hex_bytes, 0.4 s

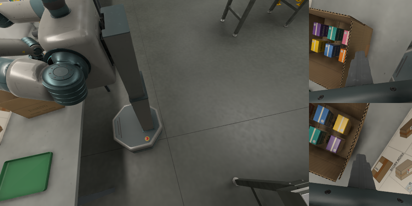R -1045 638 458, 10 99 -14, -82 0 -58, 0. L -733 638 548, -38 93 -3, 70 30 65, 0. Base. Camera 840, -5 88 48, 100 5 0

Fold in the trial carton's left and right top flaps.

87F64F818800800800FFF8866908AD800800800FFF800800800
